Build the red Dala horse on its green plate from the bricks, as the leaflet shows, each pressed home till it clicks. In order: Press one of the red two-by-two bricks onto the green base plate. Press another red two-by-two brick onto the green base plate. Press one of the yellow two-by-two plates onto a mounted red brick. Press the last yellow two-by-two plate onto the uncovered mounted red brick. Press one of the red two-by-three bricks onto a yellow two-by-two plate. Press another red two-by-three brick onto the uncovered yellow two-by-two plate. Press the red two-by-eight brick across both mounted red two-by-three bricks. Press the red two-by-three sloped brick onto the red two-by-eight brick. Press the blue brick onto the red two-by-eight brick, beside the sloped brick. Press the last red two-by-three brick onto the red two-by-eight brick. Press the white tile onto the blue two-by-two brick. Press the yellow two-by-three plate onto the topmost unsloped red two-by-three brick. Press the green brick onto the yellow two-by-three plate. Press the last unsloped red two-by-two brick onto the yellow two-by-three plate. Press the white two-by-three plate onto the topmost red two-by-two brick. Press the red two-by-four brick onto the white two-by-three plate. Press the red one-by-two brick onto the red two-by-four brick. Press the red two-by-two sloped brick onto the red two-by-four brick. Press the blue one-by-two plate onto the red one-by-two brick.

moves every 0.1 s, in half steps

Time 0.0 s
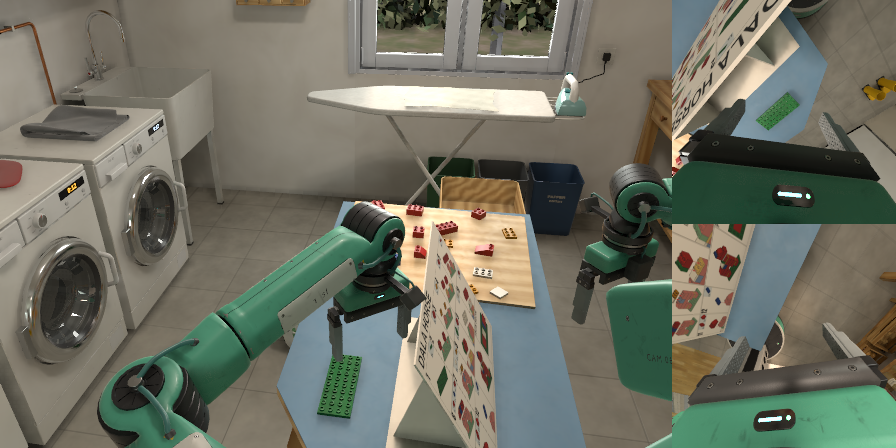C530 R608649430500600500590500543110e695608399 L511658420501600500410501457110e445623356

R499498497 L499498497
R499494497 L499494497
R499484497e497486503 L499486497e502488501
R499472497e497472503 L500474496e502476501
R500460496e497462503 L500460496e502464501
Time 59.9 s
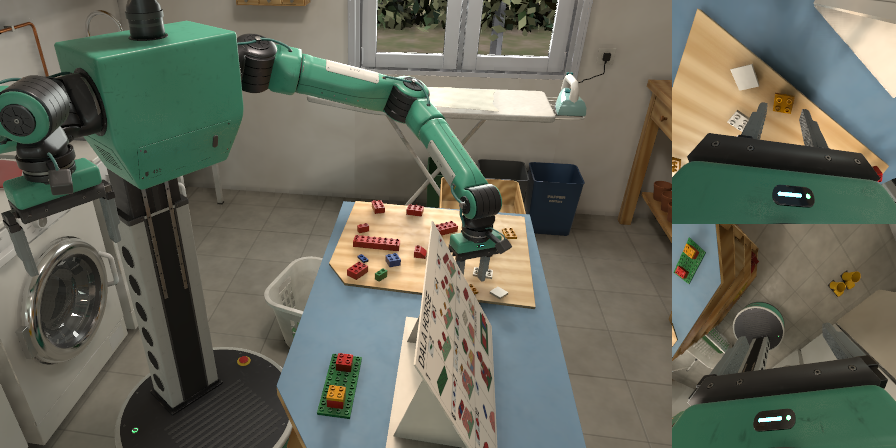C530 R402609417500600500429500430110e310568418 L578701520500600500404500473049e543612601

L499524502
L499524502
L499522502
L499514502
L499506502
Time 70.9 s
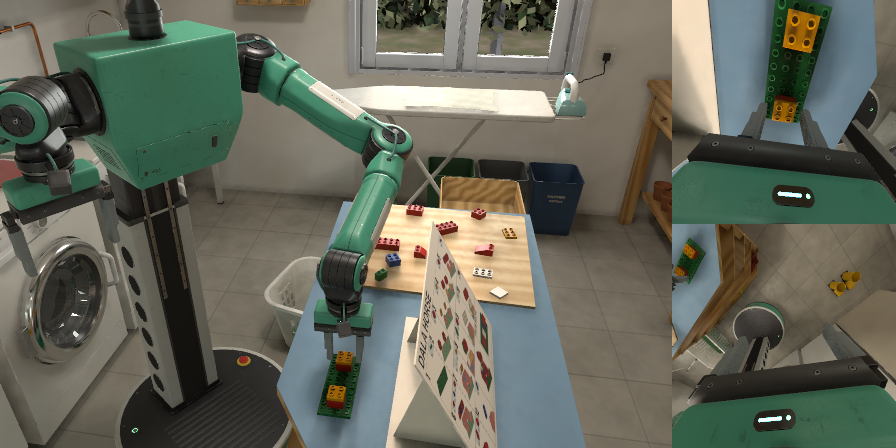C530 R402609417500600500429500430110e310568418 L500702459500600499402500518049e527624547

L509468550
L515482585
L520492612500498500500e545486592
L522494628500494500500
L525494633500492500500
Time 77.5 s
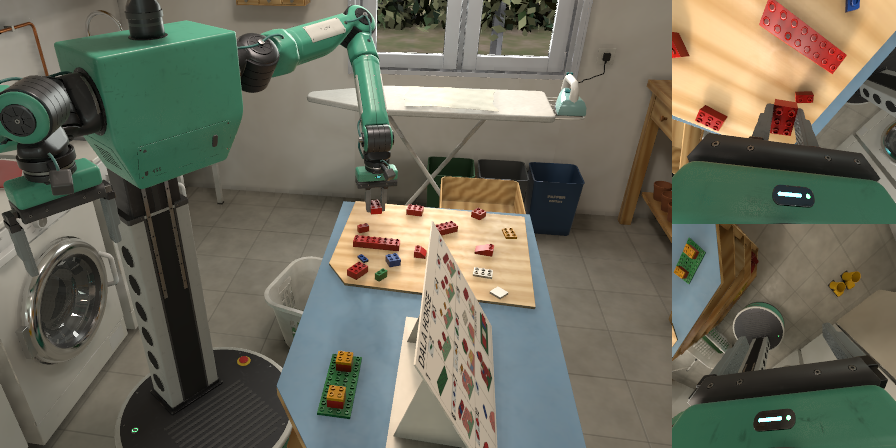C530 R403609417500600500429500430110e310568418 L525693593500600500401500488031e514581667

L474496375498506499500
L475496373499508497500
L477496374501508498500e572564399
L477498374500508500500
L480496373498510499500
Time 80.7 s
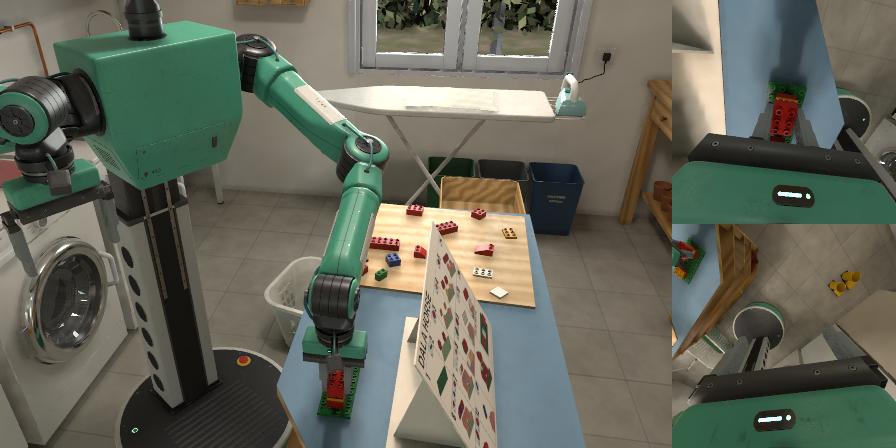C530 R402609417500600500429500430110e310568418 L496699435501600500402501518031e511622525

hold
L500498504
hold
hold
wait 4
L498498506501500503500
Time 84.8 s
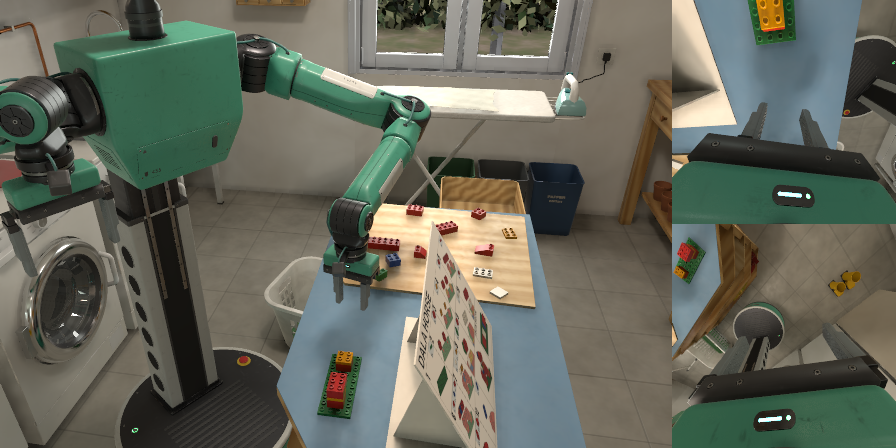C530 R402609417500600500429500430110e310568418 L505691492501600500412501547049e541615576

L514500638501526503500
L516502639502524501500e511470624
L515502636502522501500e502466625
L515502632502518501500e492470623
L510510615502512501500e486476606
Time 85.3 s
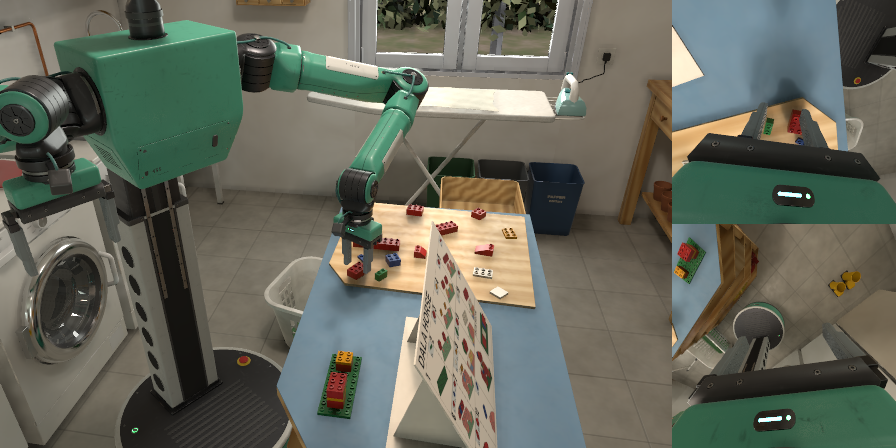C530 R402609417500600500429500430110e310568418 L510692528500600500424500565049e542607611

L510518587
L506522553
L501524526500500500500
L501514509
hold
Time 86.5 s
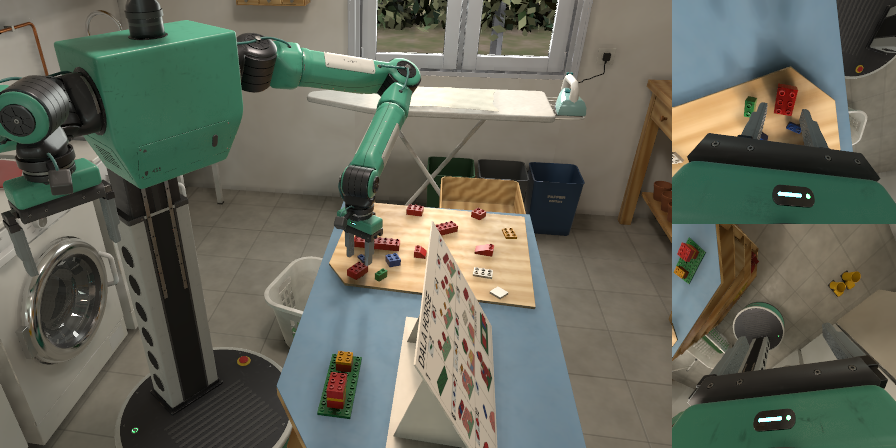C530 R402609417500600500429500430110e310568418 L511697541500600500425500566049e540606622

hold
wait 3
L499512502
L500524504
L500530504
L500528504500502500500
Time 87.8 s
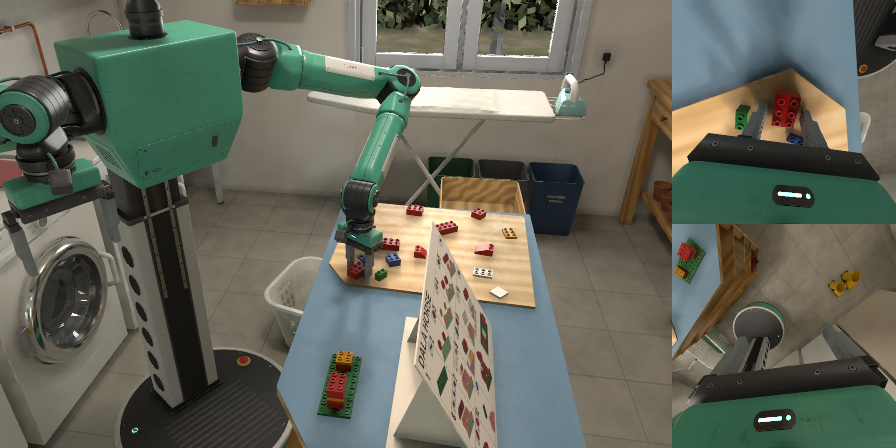C530 R402609417500600500429500430110e310568418 L511707542500600500426500567049e539610620

hold
L498498499500500500460
L500498500500500500460
L499500502500500500460
L499500502500500500469
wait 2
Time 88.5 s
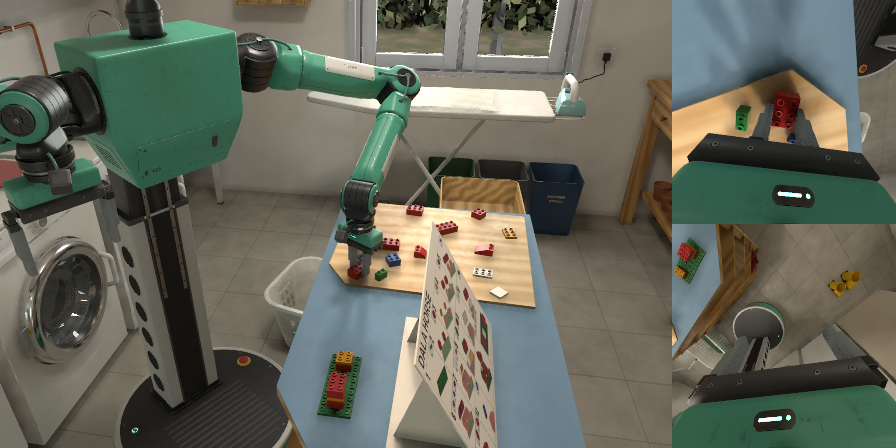C530 R402609417500600500429500430110e310568418 L511707542500600500426499567031e539610620

L499482502
L498464499
L497446486500496500500
L494438466500494500500e512482473
L492448431501488498500
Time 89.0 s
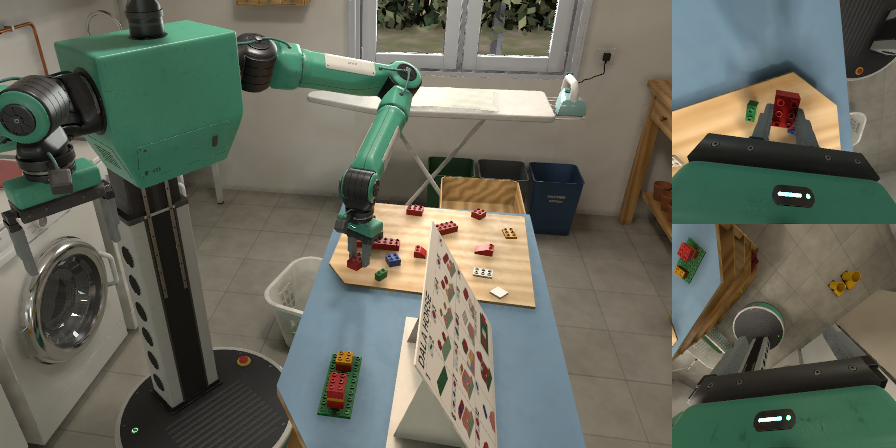C530 R402609418500600500429500430110e310568418 L511697538500600500424500565031e541607619

L488466401501482498500
L485482387500478500500
L484490385498476499500
L484492385498472499500
L485490386498472499500e493518388
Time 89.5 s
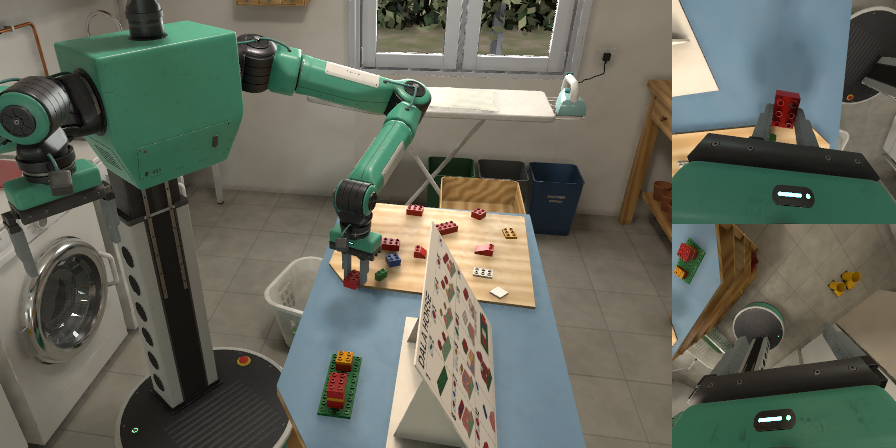C530 R402609417500600500429500430110e310568418 L507692509500600501412500548031e543613591

L485492386498472499500e487514388
L485494386498472499500
L483498387498474499500
L485500387498478499500
L484510396499482497500
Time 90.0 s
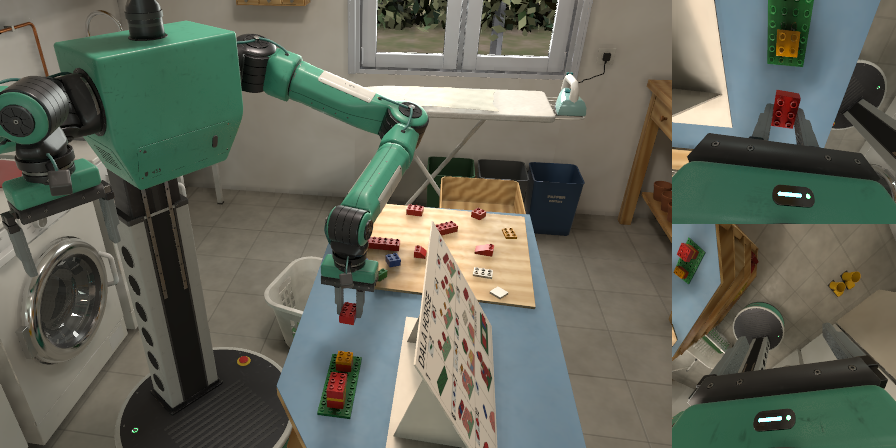C530 R402609417500600500429500430110e310568418 L503691477500600501403499525031e536617562

L485518404498484499500
L487528427
L492532452
L496528477
L498516493
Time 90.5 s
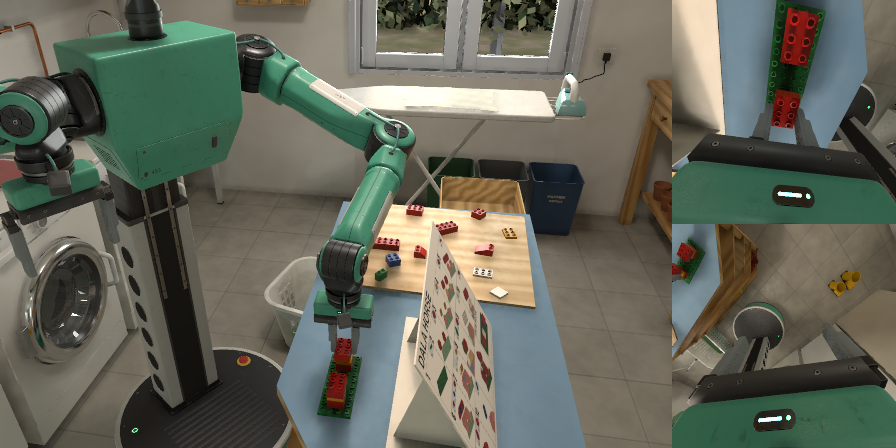C530 R402609417500600500429500430110e310568418 L500697459500600500402500518031e527622546

L500506500
hold
hold
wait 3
L500498504
hold
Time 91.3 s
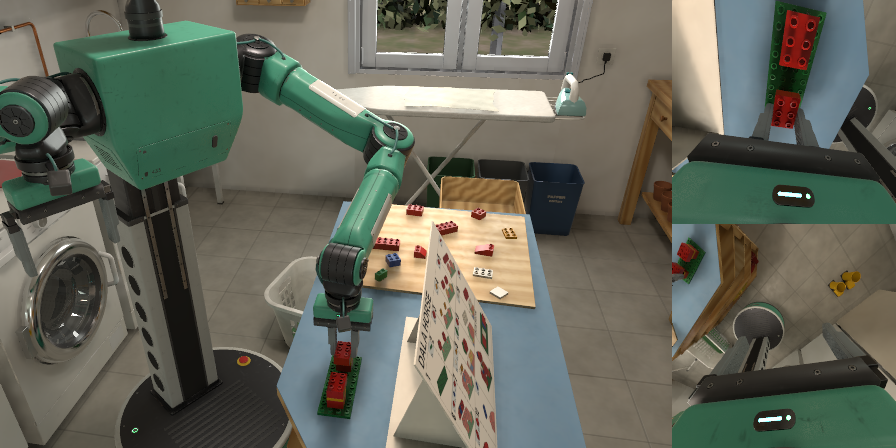C530 R402609417500600500429500430110e310568418 L500699459500600500402500518031e527622546

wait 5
L501500503
L501502503500498500500
hold
L499502502
L499502502
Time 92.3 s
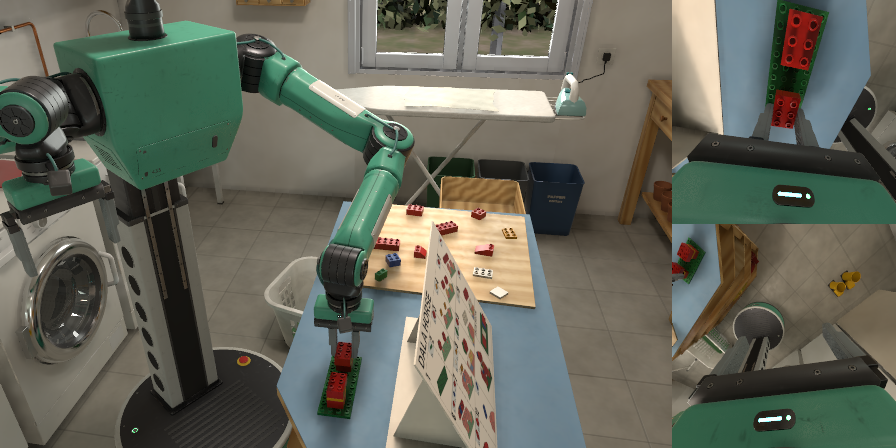C530 R402609417500600500429500430110e310568418 L500699459500600500401500517031e527622546

L499504502
L501506503
L500510504
L500516504
L500518504
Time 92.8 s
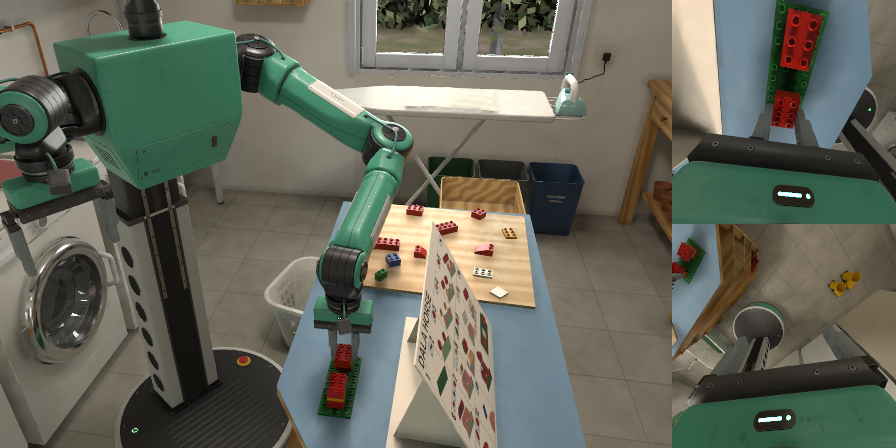C530 R402609417500600500429500430110e310568418 L500700459500600500402500517031e526623546

L500514504
hold
hold
L500508504
L500502504
L500500504
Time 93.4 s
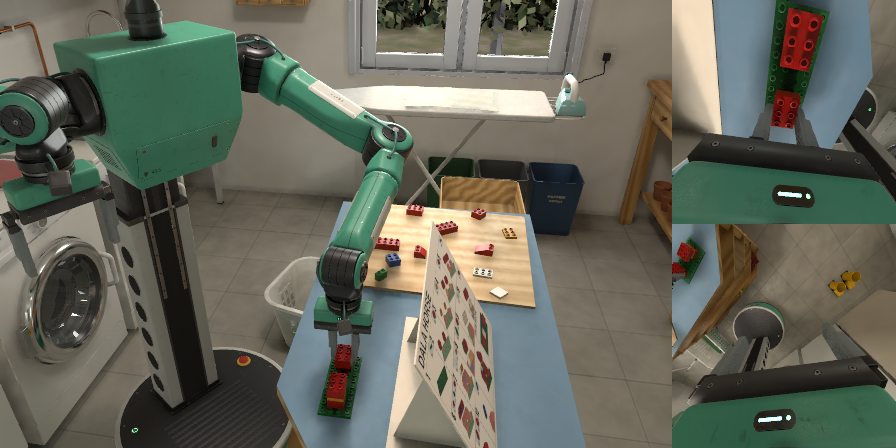C530 R402609417500600500429500430110e310568418 L500701459500600500402500517031e526623546

L500500504500500500518
hold
hold
hold
L499494502
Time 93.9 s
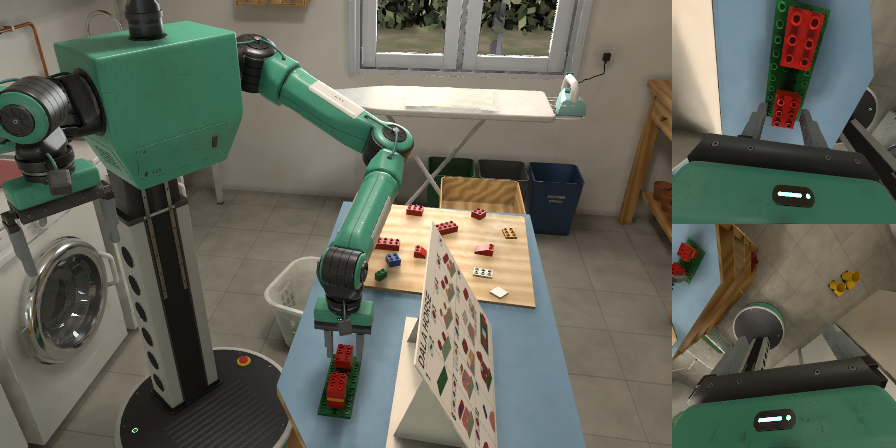C530 R402609417500600500429500430110e310568418 L500701459500600500402500517049e527623546

L499478502
L501462509
L507458537500496500500
L513464569500488500500
L517478603500474500500
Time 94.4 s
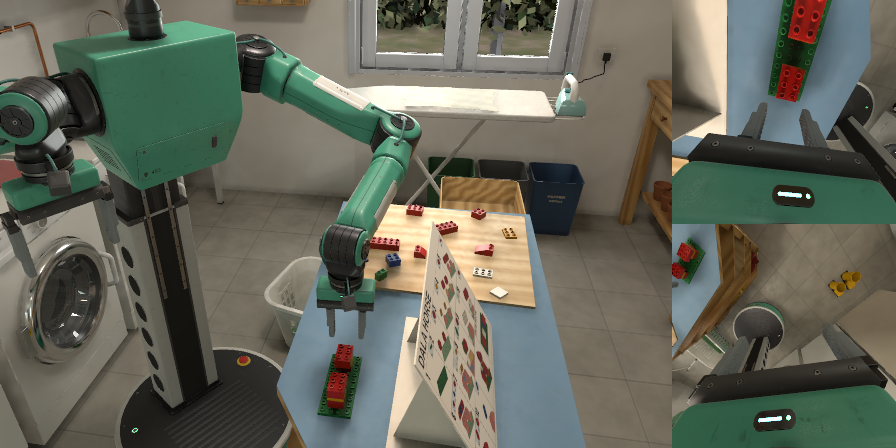C530 R402609417500600500429500430110e310568418 L501693466500600500401500513049e532619553

L517492624500462500500
L518498633500452500500
L516498632500444500500
L516500632500438500500
L516500632502436501500e513490625
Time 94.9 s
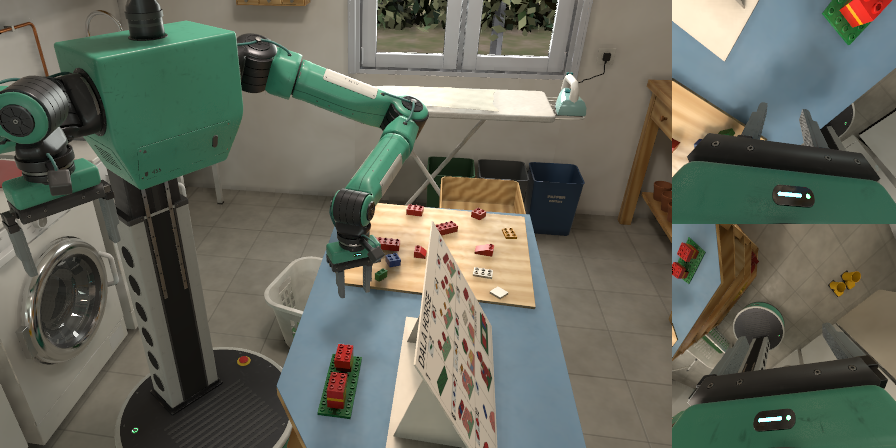C530 R402609417500600500429500430110e310568418 L507692503501600499407500462049e540619585

L518500633502434501500e504484625
L521500632500432500500e496480631
L527500632500432500500e487474632
L530500629502434501500e481466630
L533500628502440501500e473456622
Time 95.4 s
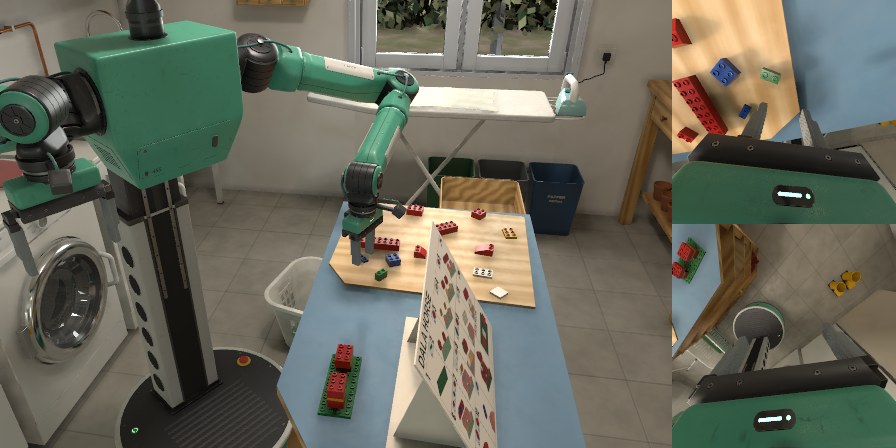C530 R402609418500600500429500430110e310568418 L514692538500600500447500415049e539613621

L536500627502444501500
L536500627500452500500
L535502622500460500500
L529508605500474500500
L523516581
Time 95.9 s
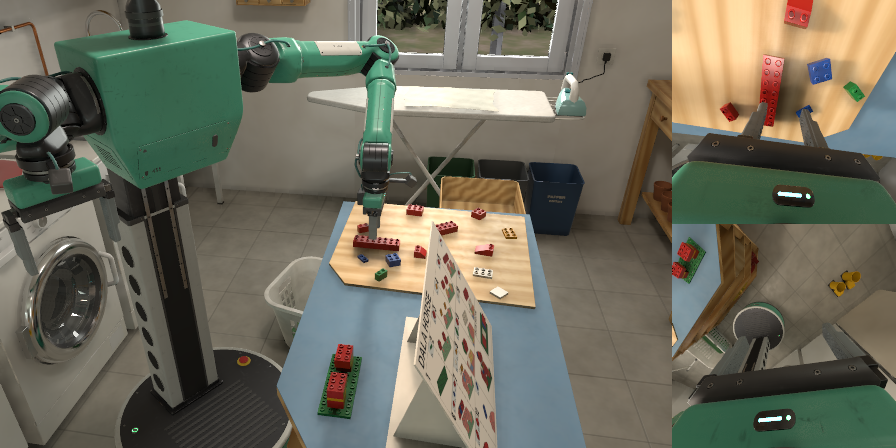C530 R402609418500600500429500430110e310568418 L523694569500600500480500402049e527597650

L513522550502498501500
L506522524
L501516509
hold
hold
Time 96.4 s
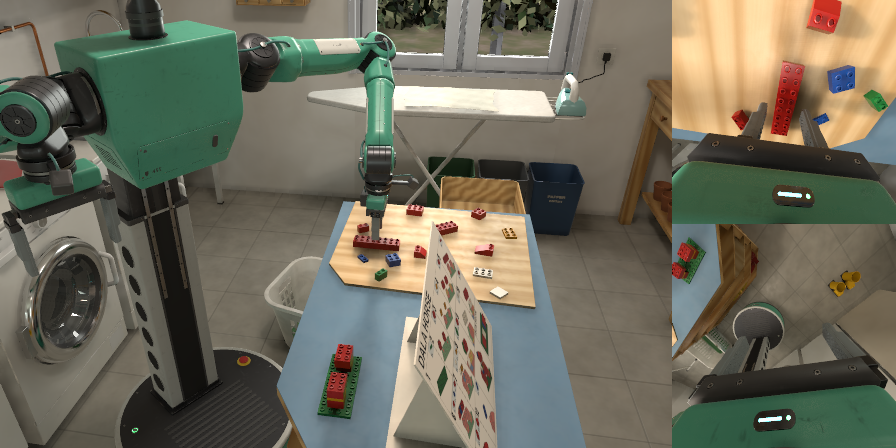C530 R402609417500600500429500430110e310568418 L525698573500600501480500402049e525595654

hold
hold
hold
L499498497
hold
hold
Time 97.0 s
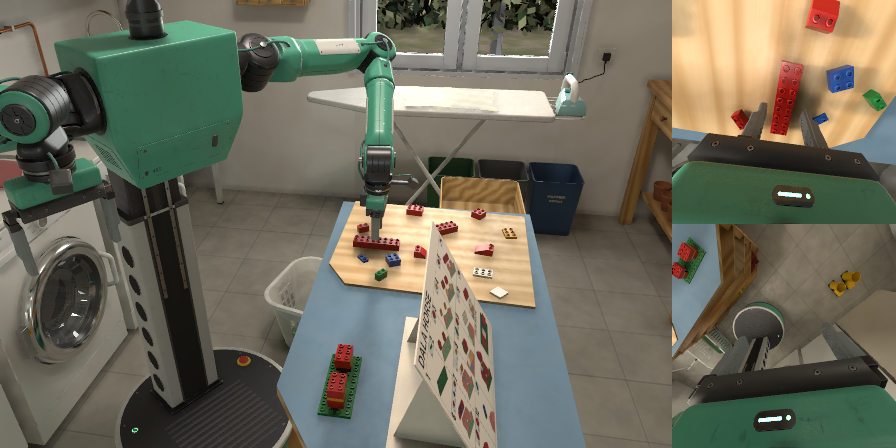C530 R402609417500600500429500430110e310568418 L525698573500600501480501402049e526595653

hold
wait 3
L497510501498500499500
L497522501
L499530502
L499530502
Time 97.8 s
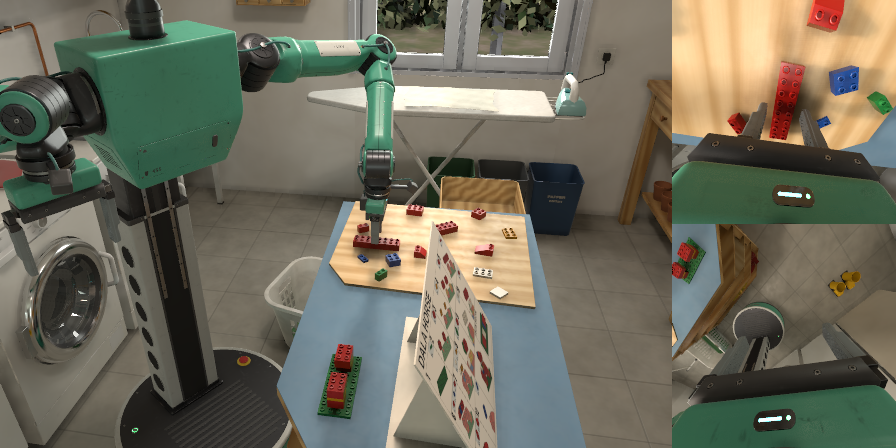C530 R402609418500600500429500430110e310568418 L524701573500600500480500402049e526597652

L499526502
L497520501
L497514501
L498506499
L500502500
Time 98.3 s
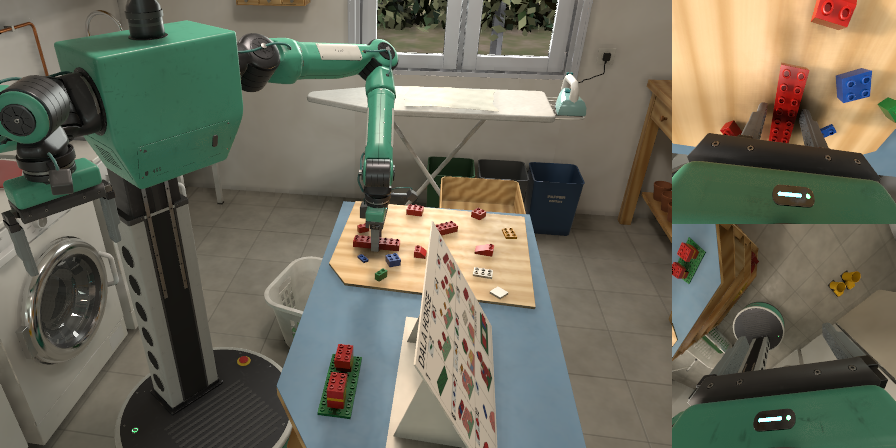C530 R402609418500600500429500430110e310568418 L524707573500600500480500402049e527600650

hold
hold
L497498501500502500460
L497498501500502500460
L497498501501500498461
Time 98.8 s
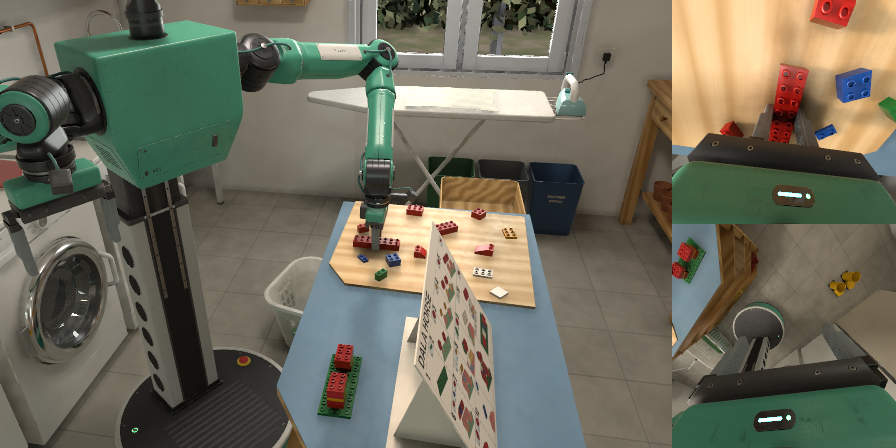C530 R402609418500600500429500430110e310568418 L525707573500600500479500402031e527600650

hold
hold
hold
L499480502
L498460499
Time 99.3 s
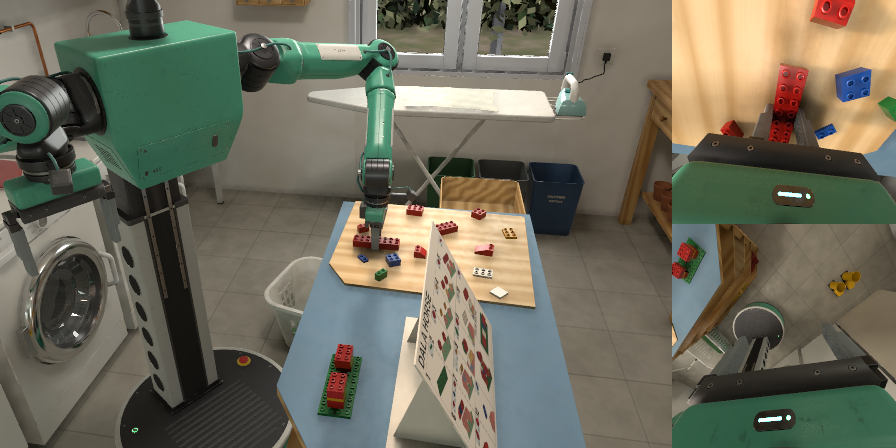C530 R402609417500600500429500430110e310568418 L524706573501600500480500402031e527599651

L494444483498502499500
L489436462500506500500
L480446428500518500500e526518460
L472464400499528502500e540542428
L467478383500538500500e547554402
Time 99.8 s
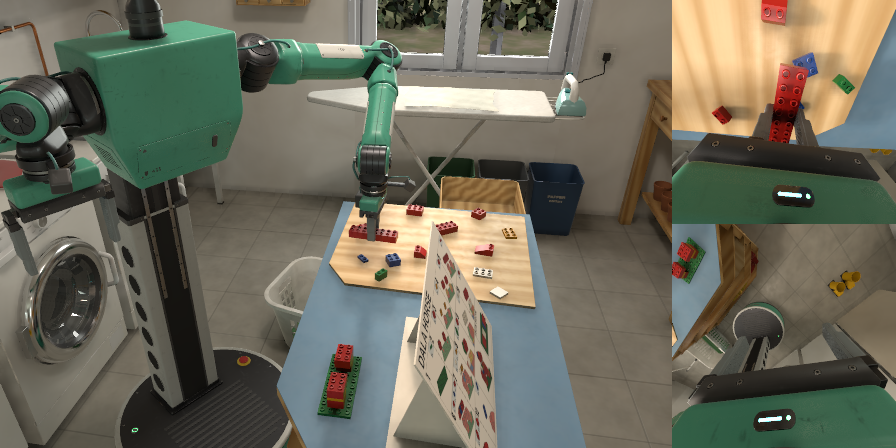C530 R402609418500600500429500430110e310568418 L521693562501600499471500404031e531601644

L466486380500544500500
L466490380500548500500
L465490382500550500500
L467488383498552499500
L467488383497556501500e518526374
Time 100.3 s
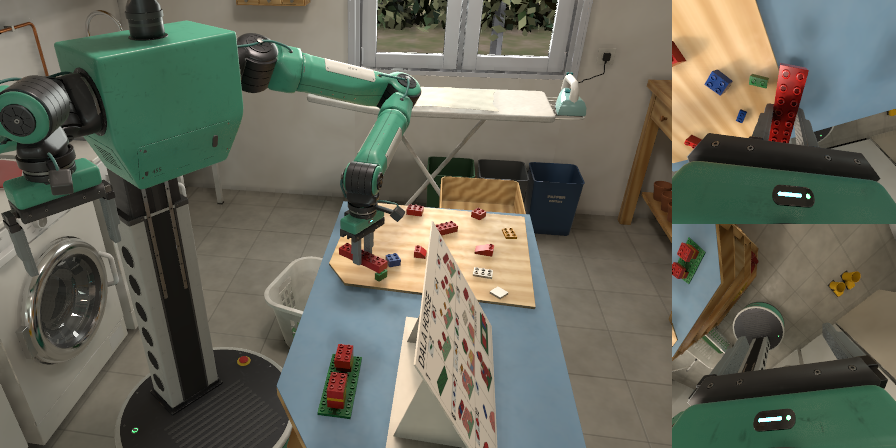C530 R402609417500600500429500430110e310568418 L512690529500600500433500425031e540615613

L470488382500558500500e513514368
L475490379500556500500
L477490380500556500500
L479490379498554499500
L481490380498552499500
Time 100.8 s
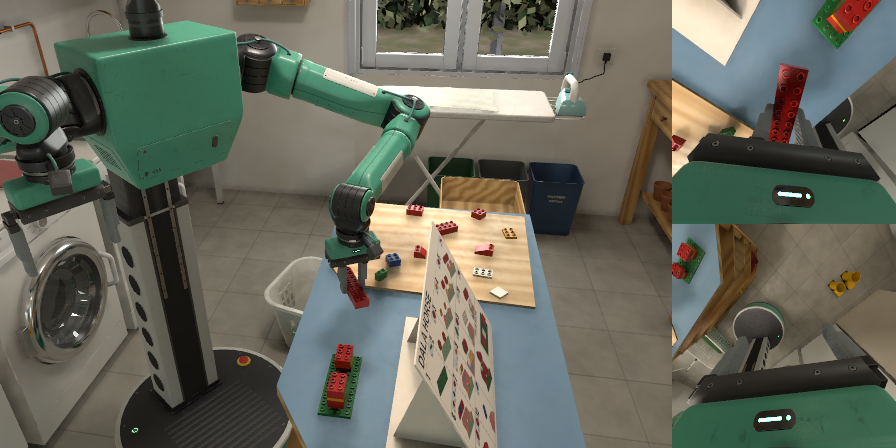C530 R402609417500600500429500430110e310568418 L505687497500600500405500470031e540618578

L486492379497548501500
L485494381497544501500
L485498381498540499500
L483508387498530499500
L483518397498520499500
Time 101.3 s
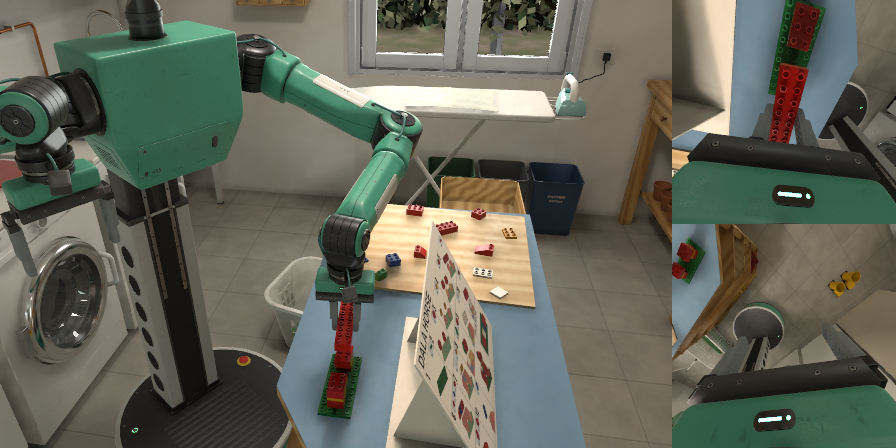C530 R402609417500600500429500430110e310568418 L501686463499600500401499511031e530617548

L488528423498510499500
L491534450
L497528475
L501518492
hold
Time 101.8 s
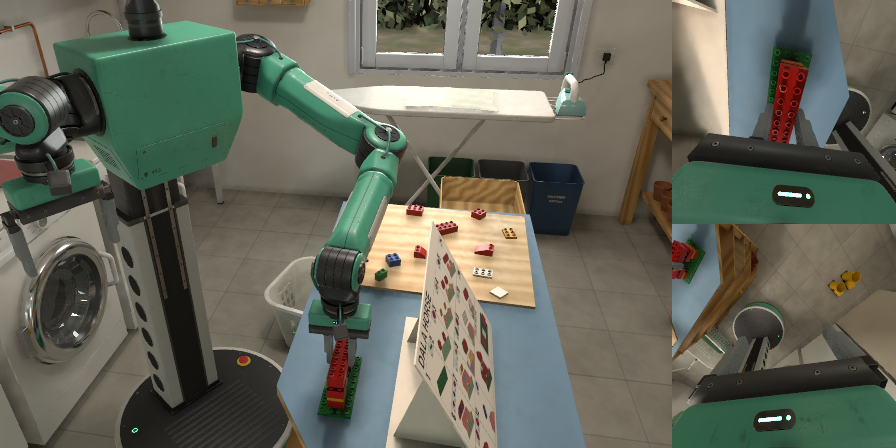C530 R402609417500600500429500430110e310568418 L498694447500600500402500517031e522620536

L499502502
L499498502500500500500
hold
L500498504
hold
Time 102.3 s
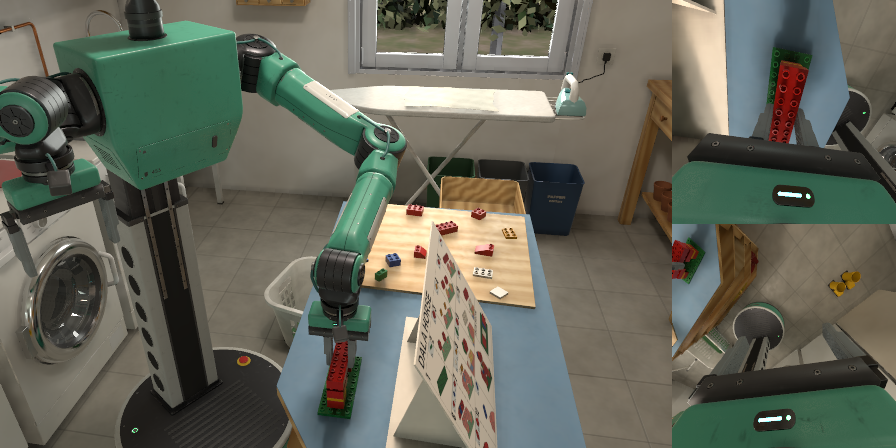C530 R402609417500600500429500430110e310568418 L498694447500600500402500518031e521620536

hold
hold
hold
hold
hold
L500498504
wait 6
L499500504
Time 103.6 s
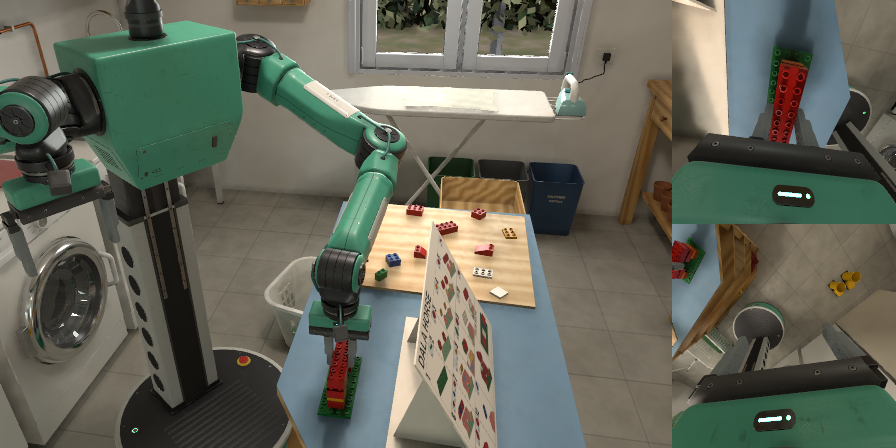C530 R402609417500600500429500430110e310568418 L498694447500600500402500517031e522620536

hold
L499502504
L499502502
L499502502
L501502503
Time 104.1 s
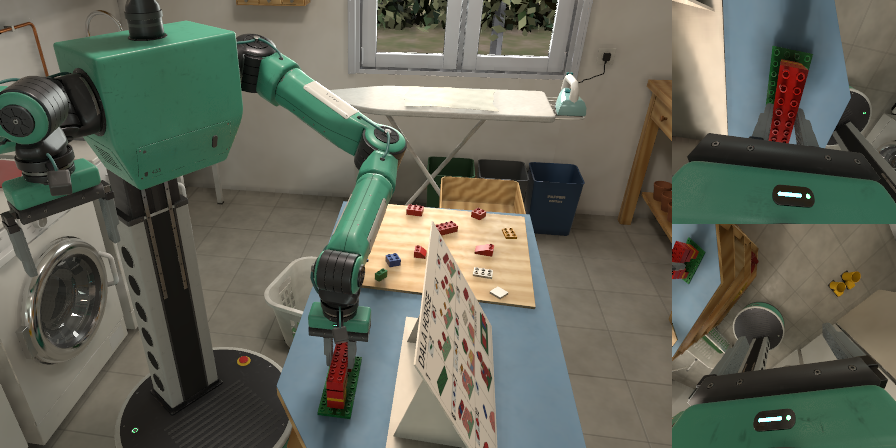C530 R402609417500600500429500430110e310568418 L498695447500600500402500517031e521621536

L500504504
L500506504
L500510504501500498500
L500512504
hold
hold
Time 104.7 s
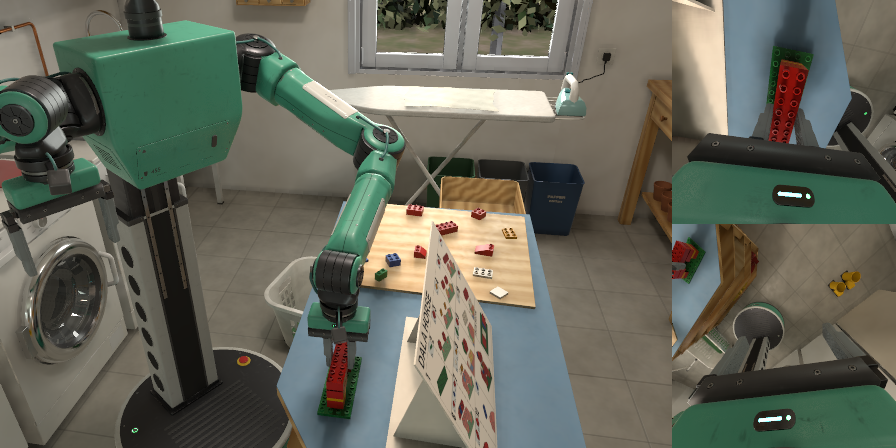C530 R402609417500600500429500430110e310568418 L498695447500600500402501517031e521621536

L500506504
L500500504
hold
L500498504500500500511
hold
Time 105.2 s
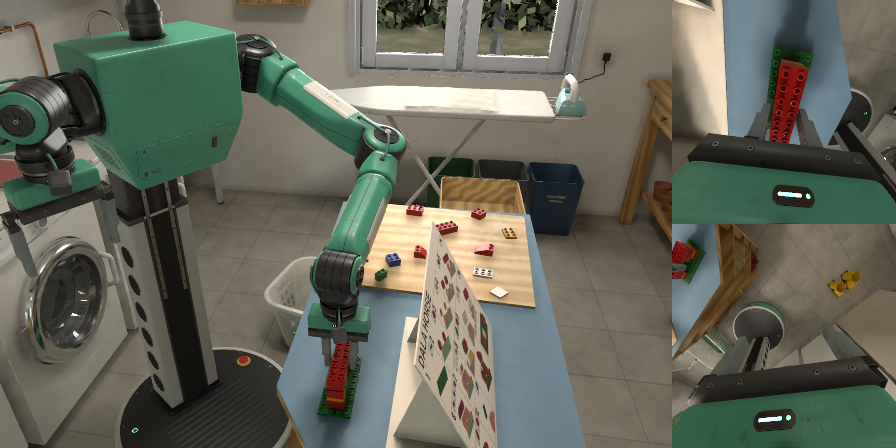C530 R402609417500600500429500430110e310568418 L498695447500600500402501518042e521621536

hold
hold
L499496502
L499484502
L499472502
L501468503
